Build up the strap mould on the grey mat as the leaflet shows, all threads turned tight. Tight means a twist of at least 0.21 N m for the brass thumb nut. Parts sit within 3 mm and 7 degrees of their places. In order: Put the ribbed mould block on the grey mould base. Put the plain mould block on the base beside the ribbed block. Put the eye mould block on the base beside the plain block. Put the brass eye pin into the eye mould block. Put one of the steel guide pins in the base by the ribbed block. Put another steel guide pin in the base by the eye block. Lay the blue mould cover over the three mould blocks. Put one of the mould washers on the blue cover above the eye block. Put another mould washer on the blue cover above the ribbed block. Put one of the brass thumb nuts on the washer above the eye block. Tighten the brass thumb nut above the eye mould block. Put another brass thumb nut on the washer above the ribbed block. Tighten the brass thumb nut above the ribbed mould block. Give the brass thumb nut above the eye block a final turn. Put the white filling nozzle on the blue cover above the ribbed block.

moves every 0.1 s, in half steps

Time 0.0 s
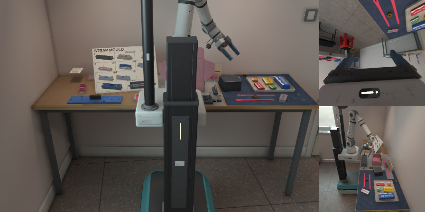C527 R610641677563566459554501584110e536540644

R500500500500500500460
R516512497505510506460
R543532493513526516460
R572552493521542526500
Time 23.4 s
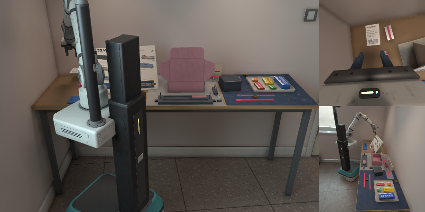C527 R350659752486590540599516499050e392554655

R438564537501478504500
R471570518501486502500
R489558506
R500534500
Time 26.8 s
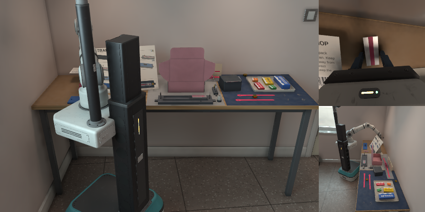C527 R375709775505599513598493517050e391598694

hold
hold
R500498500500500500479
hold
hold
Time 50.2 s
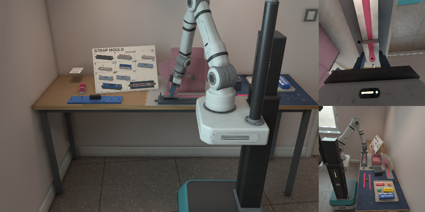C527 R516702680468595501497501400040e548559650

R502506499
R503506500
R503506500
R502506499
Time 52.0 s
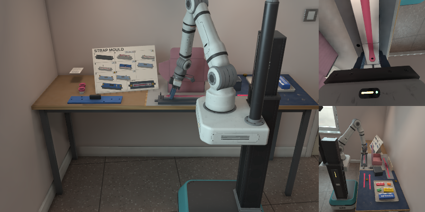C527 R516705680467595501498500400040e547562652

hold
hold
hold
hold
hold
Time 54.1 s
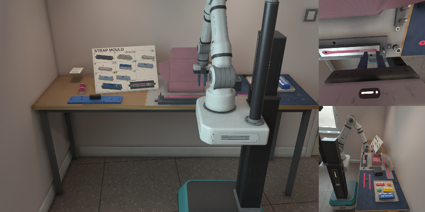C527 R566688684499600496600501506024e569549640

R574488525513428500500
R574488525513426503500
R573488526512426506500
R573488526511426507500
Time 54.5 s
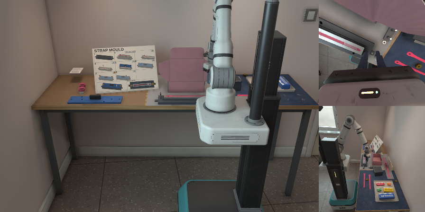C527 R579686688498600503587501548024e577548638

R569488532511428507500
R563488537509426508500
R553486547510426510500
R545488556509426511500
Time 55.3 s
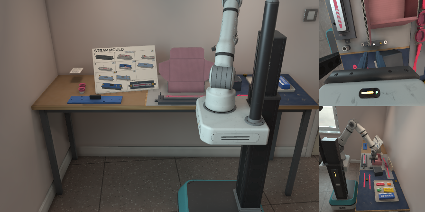C527 R596681711478598499499500600024e590555647

R488506571500428513500
R489522563498428514500
R488544543497428513500
R490560523496432511500
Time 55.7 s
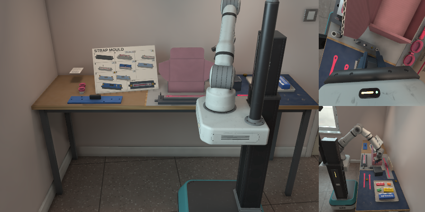C527 R594686721473595485451500587024e592567661

R492562506498454507500
R496552498
R496532495
R497518497
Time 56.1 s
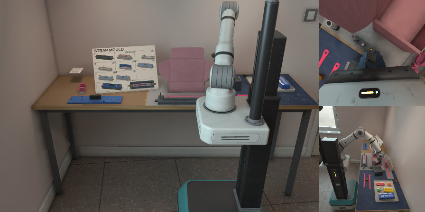C527 R593695721474595481439499579024e593575668

R500508500500500500500
R500502500
hold
hold
hold
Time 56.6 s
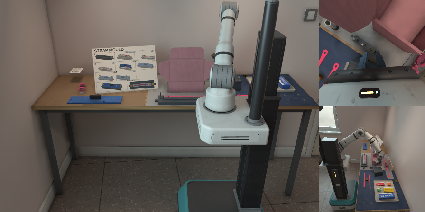C527 R593696722474594480439500579024e593575669

R498520494
R494538489
R491544489499500498500
R492532493
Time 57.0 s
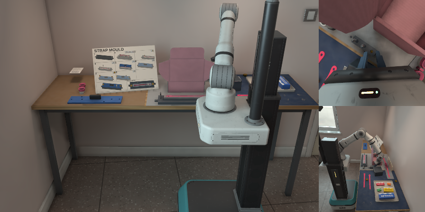C527 R592702720474594480439500579024e593578671

R495522494
R496514495
R499508498
hold
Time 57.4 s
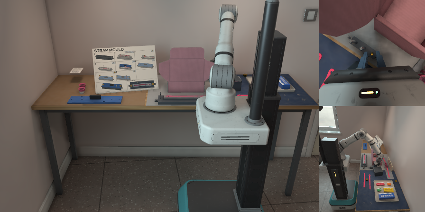C527 R591705719474595480439500579024e592579672

hold
R500498500502500499476
hold
R497500500500500500500
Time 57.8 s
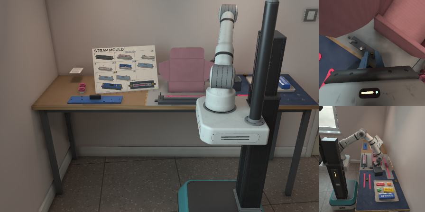C527 R591705719475595481439500579018e592579672

R500500500
R500500500
hold
hold
hold
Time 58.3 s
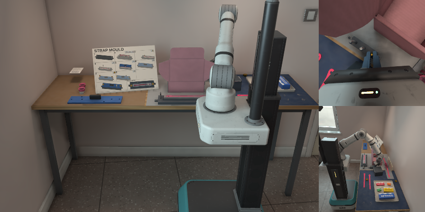C527 R591705719475595480439500579006e592579672

R500466500
R500428500502504499500
R505390496501520489500
R510378487498540478500
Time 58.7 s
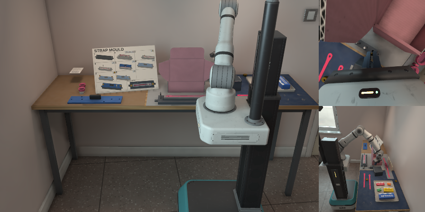C527 R592690719477596483446502584006e591571666

R518378468499554473500
R524388444501558473500
R522408418505558478500
R503434405509558482500
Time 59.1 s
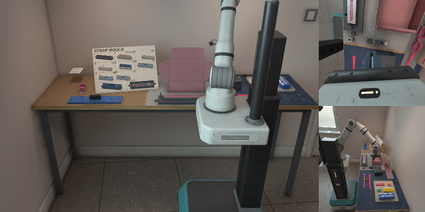C527 R596671709488599491479507598006e586553645

R460474409511558486500
R417508426512560490500
R389532445512560496500
R382540456514560502500
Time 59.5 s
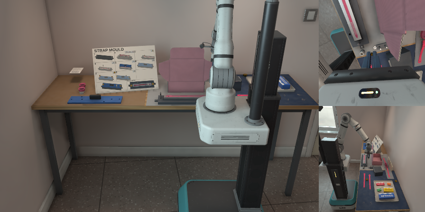C527 R579671693494600505525497597006e578544628

R381542460516558507500
R378542460516558513500
R376540464514558517500
R377536468512554521500
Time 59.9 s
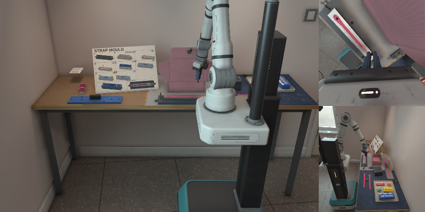C527 R555679686491598519561491579006e569543626

R400524478508542519500
R425512486504530517500
R440506492503524516500
R441506494503522516500
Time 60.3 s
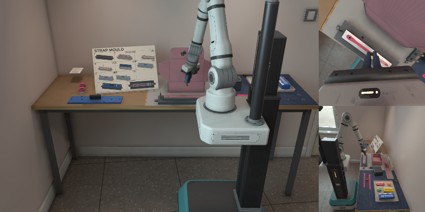C527 R540682683484596525577496563006e563544627

R441508494503520513500
R435508493
R428508494500506503500
R423508493
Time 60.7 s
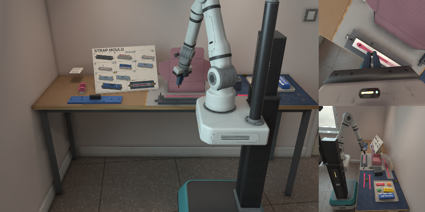C527 R526684681482594527582499557006e557545628

R423518493
R423536493
R442540495
R470532498
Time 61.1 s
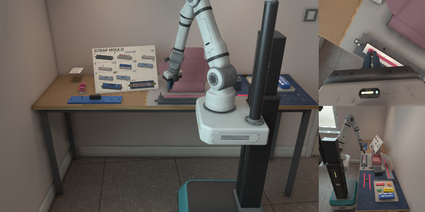C527 R513691680483595527582499557006e546550633

R493522501
R500522500e488514517
R500520500e486508521
R497516500
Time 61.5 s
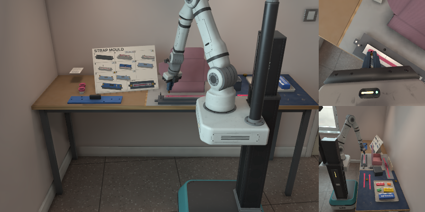C527 R513693680483595527582499557006e544552635

hold
hold
hold
hold
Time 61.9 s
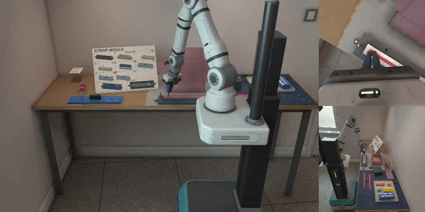C527 R513696680482595527582500557006e542553637

hold
R502500499
hold
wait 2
R500502500
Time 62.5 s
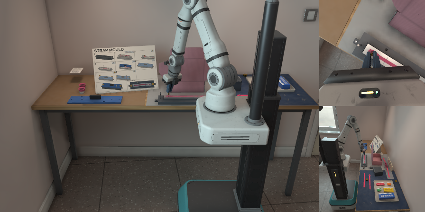C527 R513696680482595527582500557006e543553637

R500506500501500502500
R500508500
R501508502
R501506502
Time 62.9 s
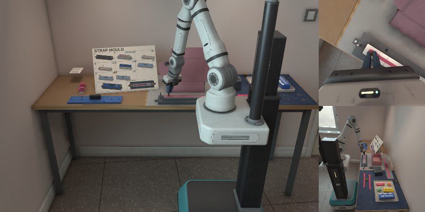C527 R513697680481594527582500557006e542554638

R500504500
R500504500
R500504500
R500504500
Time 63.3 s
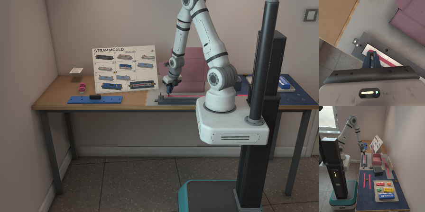C527 R513698680481594527582500557006e541555639

R500504500
R500506500
R500510500
R500512500
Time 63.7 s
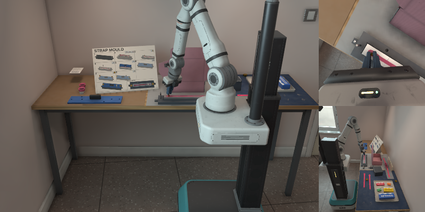C527 R513699680481594527582500557006e541556640

R500512500
R500510500
R500512500
R500510500
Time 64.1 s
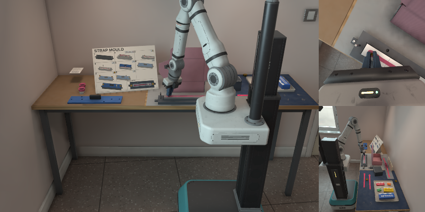C527 R513702680481594527582500557007e539558642

R500506500
R500500500
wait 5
R500500500500500500512
hold
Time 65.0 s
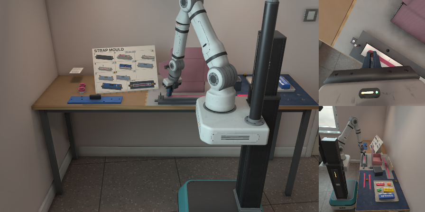C527 R513702680481594527582500557007e539558642

hold
hold
hold
hold
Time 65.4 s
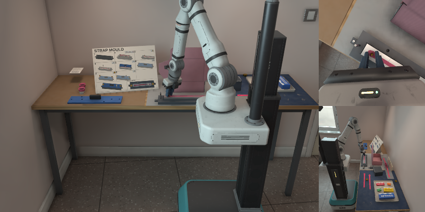C527 R513702680481594527582500557019e539558642

R506468501
R518438503500502500500
R557430513501514502500
R596452523503528500507
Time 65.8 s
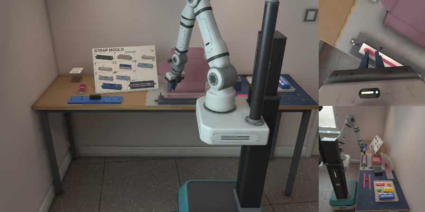C527 R520692682482594529585500552019e546551636

R622474530503538500500
R628486531503540500500
R633492531503538500500
R636494532503538500500
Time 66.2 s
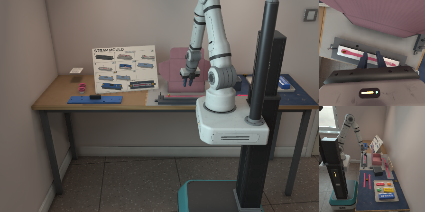C527 R545689687490593534596500529026e559548634

R636494532504540499500
R635494530504540499500
R635494530504538499500
R633494531503538500500
